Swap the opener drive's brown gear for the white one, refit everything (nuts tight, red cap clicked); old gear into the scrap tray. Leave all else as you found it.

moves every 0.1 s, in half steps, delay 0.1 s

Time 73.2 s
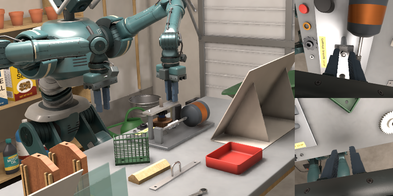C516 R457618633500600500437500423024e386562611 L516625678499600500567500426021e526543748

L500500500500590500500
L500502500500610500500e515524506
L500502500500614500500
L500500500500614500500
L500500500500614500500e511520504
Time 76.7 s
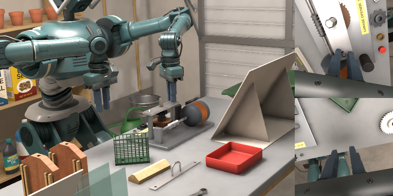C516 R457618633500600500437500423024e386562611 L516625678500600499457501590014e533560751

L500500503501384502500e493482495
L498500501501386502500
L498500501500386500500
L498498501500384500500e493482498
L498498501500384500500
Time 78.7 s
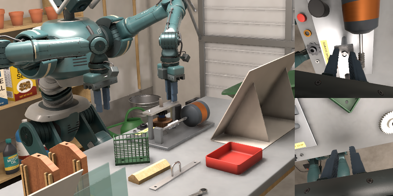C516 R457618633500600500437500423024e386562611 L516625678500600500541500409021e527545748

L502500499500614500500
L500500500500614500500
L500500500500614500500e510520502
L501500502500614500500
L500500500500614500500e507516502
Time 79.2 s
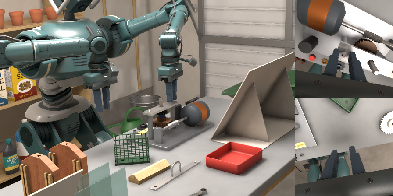C516 R457617633500600500437500423024e386562611 L516625678500600500442500418021e530551750

L500502500502614499500
L500500500502614499500
L500500500500614500500e506516501
L500500500500614500500
L500500500500614500500
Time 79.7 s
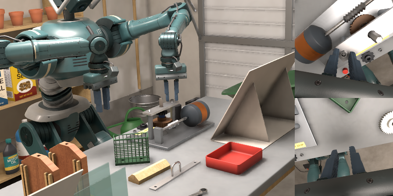C516 R457618633500600500437500423024e386562611 L516625678500600500400500509021e532556750

L500502500500614500500e504514502
L500502500500614500500
L498500501502614499500
L500500500502614499500e503510500
L500500500500614500500
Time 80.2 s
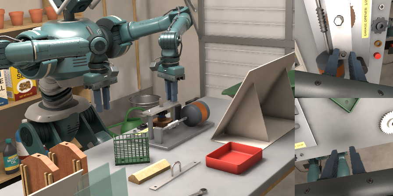C516 R457617633500600500437500423024e386562611 L516625678500600500457500590021e533560751

L500500500501606502479
L500500500500570500500
L500500500500530500500e500498500
hold
hold
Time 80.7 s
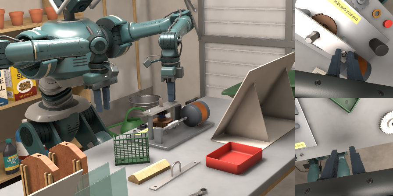C516 R457618633500600500437500423024e386562611 L516625678500600500529500596013e534562751

hold
hold
hold
L501500502500452500500
L501500502500406500500e497488500
L501500502500386500500
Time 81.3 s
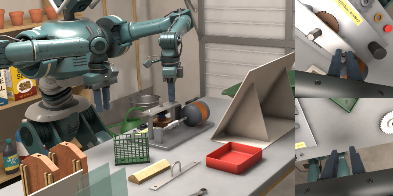C516 R457618633500600500437500423024e386562611 L516625678500600500508500600012e534562751

L501500502500384500500
L500500503500382500500e495484497
L500500503500382500500
L500500503500382500500e494482499
L500500503501382502500
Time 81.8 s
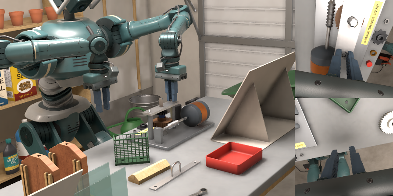C516 R457618633500600500437500423024e386562611 L516625677500600499418500557012e533558751

L500500503501382502500e493480498
L500498503501384502500
L500498503500384500500
L500498503500382500500e492480496
L500498503501382502500
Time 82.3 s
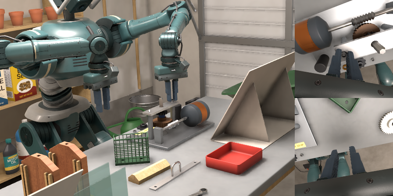C516 R458618633500600500437500423024e386562611 L516625678500600499409500458012e532554750

L498498501501382502500e489476496
L498498501500382500500
L498498501500382500500
L498498501500384500500e488476494
L498498501500384500500
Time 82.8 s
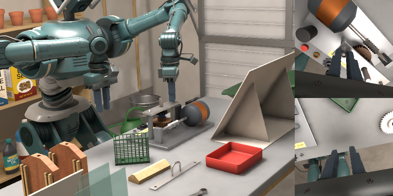C516 R458618633500600500437500423024e386562611 L516625678500600500493500400012e529549749

L498498501500386500500e485472497
L498498501500394500510
L498498501500434500509
L498498501500484500500
L500500500500544500500
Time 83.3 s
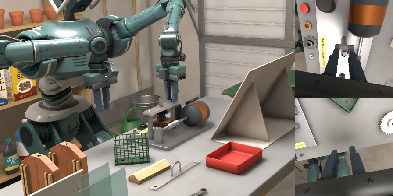C516 R457618633500600500437500423024e386562611 L516625678500600500567500426021e526543748

L500502500500590500500e511518504
L500500500500610500500
L500500500500614500500e512520506
L502500499501614502500
L500500500501614502500
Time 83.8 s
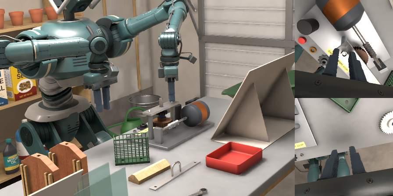C516 R457617633500600500437500423024e386562611 L516625678500600500490500401021e528547749

L500500500500614500500e510522502
L500500500500614500500
L500502500500614500500e507514505
L500502500500614500500
L500500500500614500500
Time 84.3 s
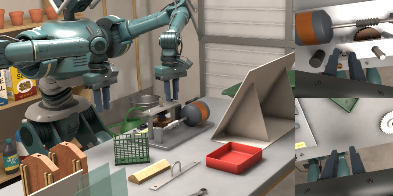C516 R457618633500600500437500423024e386562611 L516625678500600500409499458021e531553750

L500500500500614500500e506516501
L500500500500612500500
L500500500502614499500
L500500500500614500500e504512502
L500500500500614500500
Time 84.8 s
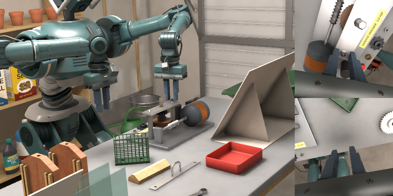C516 R457617633500600500437500423024e386562611 L516625678500600500418500557021e533558750

L500500500500614500500
L500502500500614500500e503512500
L500502500500614500500
L500500500500606500479
L500500500500570500500
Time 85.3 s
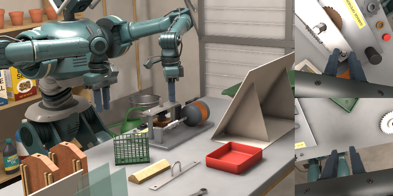C516 R457618633500600500437500423024e386562611 L516625678500600500507500600021e534561751

L500500500500522500500
L500500503500464500500e497486500
L500500503500418500500
L500498503500396500500
L500498503500392500500
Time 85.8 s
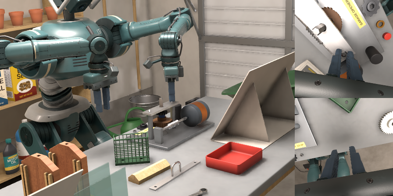C516 R457618633500600500437500423024e386562611 L516625678500600499490501600012e534561751

L500498503502390499500e495484497
L500498503503390500500
L500498503500392500500e494480499
L500498503500392500500
L500498503500390500500
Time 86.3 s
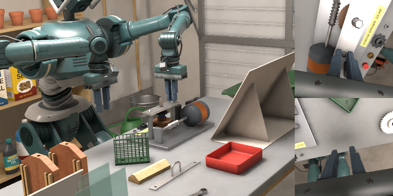C516 R457618633500600500437500423024e386562611 L516625678500600499412500548012e533558751

L500496503501390502500e493482498
L500496503501392502500
L500496503500392500500
L500496503500392500500e493480498
L498496501500390500500
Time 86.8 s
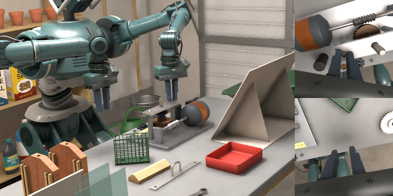C516 R458618633500600500437500423024e386562611 L516625678500600499411500454012e531554750

L498496501500390500500e489476496
L498496501500392500500
L498494501500392500500
L498494501500390500500e489476496
L498494501500390500500
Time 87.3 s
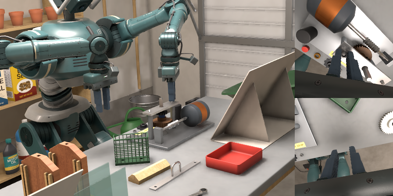C516 R458618633500600500437500423024e386562611 L516625678500600500488500401012e529549749

L498494501498392501500e485472497
L498494501498392501500
L498494501500398500500
L498494501500434500500
L498494501500474500500
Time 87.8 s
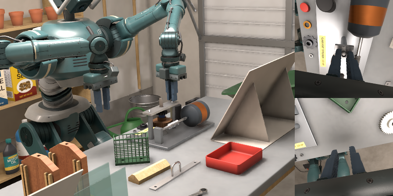C516 R458618633500600500437500423024e386562611 L516625678500600500572500431012e526544748

hold
hold
L500500500
hold
hold
hold
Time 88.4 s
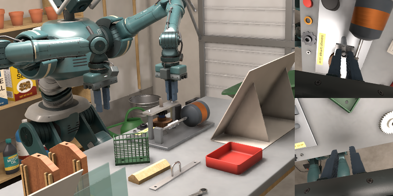C516 R457617633500600500437500423024e386562611 L516625678500600500576500435012e526543748

L498500501500500500510
L498500501500500500508
hold
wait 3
L500498500500502500500
L500498500500538500500
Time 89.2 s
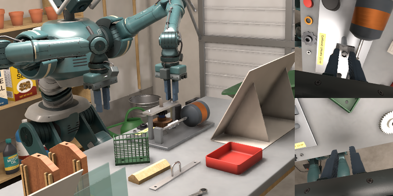C516 R457618633500600500437500423024e386562611 L516625678500600500576500435020e526543748

L500500500500582500500
L500502500500608500500e514522504
L500500500500614500500
L500500500500614500500
L498502501502614499500e510522502
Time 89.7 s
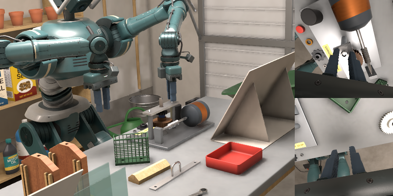C516 R457617633500600500437500423024e386562611 L516624678500600500516500401020e528547749

L500500500500614500500
L500498500500616500500e507516502
L501500502500616500500
L500500500500612500500
L500502500500576500500
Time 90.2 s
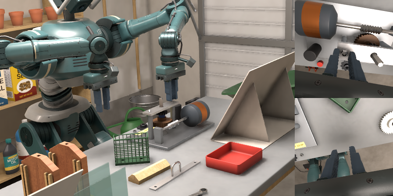C516 R457618633500600500437500423024e386562611 L516624678500600500422500437020e531553750

L500500500502532499500e499500498
hold
L499498498500500500480
L500500500
hold
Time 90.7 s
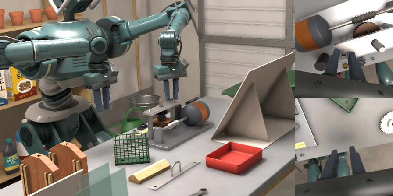C516 R457618633500600500437500423024e386562611 L516624678500600500406500467019e531554750

hold
L500502500500498500500
L500500500500462500500
L500500500500418500500e493484495
L500500500500392500500
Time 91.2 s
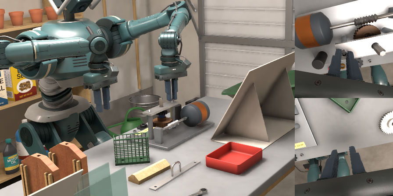C516 R457617633500600500437500423024e386562611 L516624678500600500413500450012e531554750

L500498500500386500500
L500498500500384500500e490478498
L500498500500386500500
L500498500500386500500e488474497
L501498502500384500500
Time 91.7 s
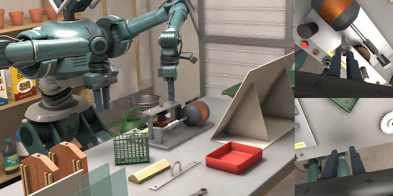C516 R457618633500600500437500423024e386562611 L516624678499600500498500400012e529549749

L501498502499384498500
L501498502500388500500e483474495
L500498503500424500500
L500498503502468499500
hold
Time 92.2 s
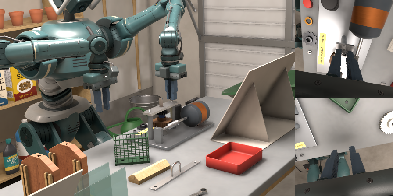C516 R457618633500600500437500423024e386562611 L516624678500600499575500434012e526543748

hold
L500500500500500500500
hold
L500494500
L501480502500502500500
L500472510500508500500
L501484527500516500500
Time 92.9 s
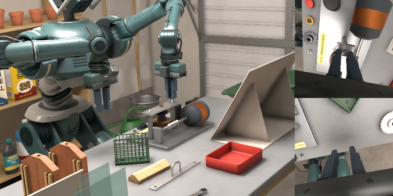C516 R457618633500600500437500423024e386562611 L516622678500600500575500434012e525542749

L503502542500526500500
L503516552500534500500
L502522557501538502500
L502526560501538502500
L502528560500538500500e514508550
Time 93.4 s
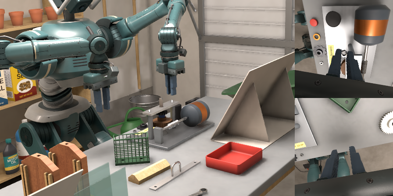C516 R457618633500600500437500423024e386562611 L516622689500600500557500418012e529542759

L502528560500538500500
L502524560502538499500
L502526560503538500500
L502526560501538502500
L502526560501538502500
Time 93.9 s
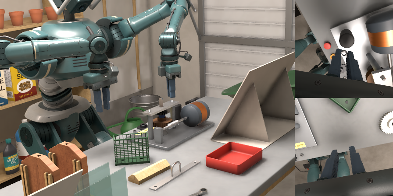C516 R457618633500600500437500423024e386562611 L517629705500600500525500403012e533546773

L503526562500538500500e513538564
L503526562500538500500e510542564
L502534557500536500500e508550558
L501552546502530499500e508552539
L501566530502520499500e512560524
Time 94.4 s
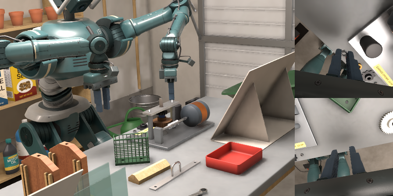C516 R457617633500600500437500423024e386562611 L518637721500600500490500400012e536555789

L501570514e511554504
L501562504500502500500
L500544500
L500526500500500500512
L500512500
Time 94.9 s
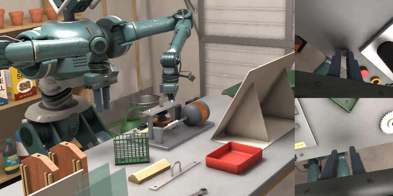C516 R457618633500600500437500423024e386562611 L518652725500600500481500402012e538567791

hold
hold
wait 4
L502500499
hold
hold
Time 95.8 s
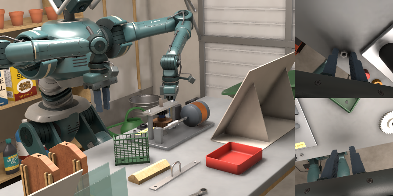C516 R457618633500600500437500423024e386562611 L518654725500600500481500402024e538568790

hold
L500482500
L499462498
L499440496500502500500
L498430488500506500530
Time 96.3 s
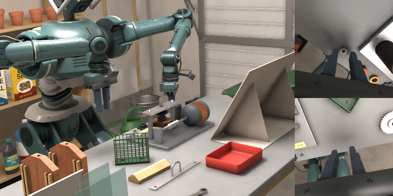C516 R457618633500600500437500423024e386562611 L518649724500600500481500402024e538566791

L493432472500514500500e497466487
L489442455500524500500e500464462
L488456440500530500500e501470440
L487466433500534500500
L486470432500536500500
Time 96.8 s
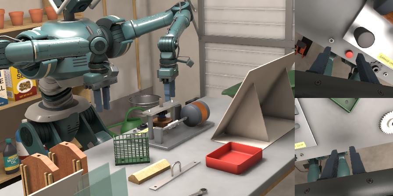C516 R457618633500600500437500423024e386562611 L516633714500600500463500407054e537558785

L486470432500536500500
L486472432500536500500
L486472432500536500500
L486470432498536501500
L486470432498536501500e485488440
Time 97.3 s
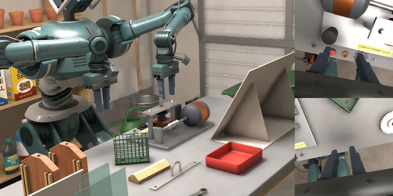C516 R457618633500600500437500423024e386562611 L512626696500600500435500424054e536555767

L486470432500536500500
L486470432500534500500
L485470433500534500500
L486472434499536498500
L486472434499536498500
